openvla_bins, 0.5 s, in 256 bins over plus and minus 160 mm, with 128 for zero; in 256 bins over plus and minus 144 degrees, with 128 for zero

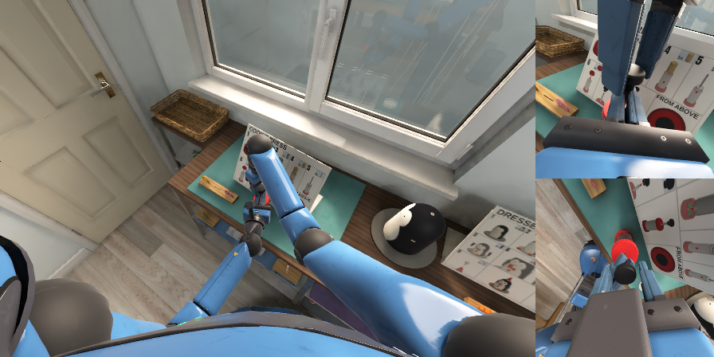R -26 37 827, 0 59 81, 76 -53 38, 48. L -26 62 862, 13 -66 74, 99 11 -8, 9. Base. Camera 931, 0 -58 -81

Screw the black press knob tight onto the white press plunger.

128 128 128 128 95 82 130 128 128 128 128 128 128 0 128 128 128
